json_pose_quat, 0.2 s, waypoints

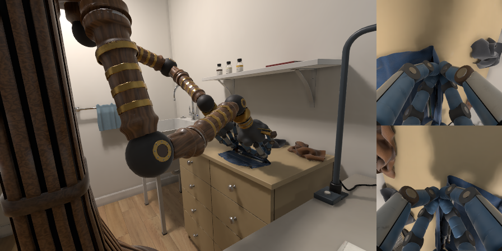R 680 -240 200, 59 0 -81, -57 71 -42, 6, tips 0 -12 180, 13 0 180, 0 13 180, -13 0 179. L 680 -48 202, 59 -1 -81, 57 71 41, 5, tips 0 11 182, 10 -2 179, 1 -14 181, -10 1 183. Base. Camera 0 -781 494, 48 86 -18, 86 -50 -7
{"right": {"position": [0.680, -0.240, 0.200], "rotation": [0.288, -0.362, 0.878, -0.119], "gripper": 0.006, "thumb": [0.000, -0.012, 0.180], "index": [0.013, 0.000, 0.180], "middle": [0.000, 0.013, 0.180], "ring": [-0.013, 0.000, 0.179]}, "left": {"position": [0.680, -0.048, 0.202], "rotation": [0.288, 0.366, 0.877, 0.116], "gripper": 0.005, "thumb": [0.000, 0.011, 0.182], "index": [0.010, -0.002, 0.179], "middle": [0.001, -0.014, 0.181], "ring": [-0.010, 0.001, 0.183]}, "base": [0.000, 0.000, 0.000]}

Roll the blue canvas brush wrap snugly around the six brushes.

{"right": {"position": [0.672, -0.240, 0.197], "rotation": [0.307, -0.359, 0.872, -0.127], "gripper": 0.000, "thumb": [0.000, -0.002, 0.174], "index": [-0.004, 0.000, 0.171], "middle": [0.000, -0.002, 0.172], "ring": [0.000, 0.000, 0.172]}, "left": {"position": [0.672, -0.047, 0.197], "rotation": [0.308, 0.363, 0.871, 0.123], "gripper": 0.000, "thumb": [0.000, -0.005, 0.174], "index": [-0.004, 0.000, 0.171], "middle": [0.000, 0.002, 0.172], "ring": [0.009, 0.000, 0.173]}}
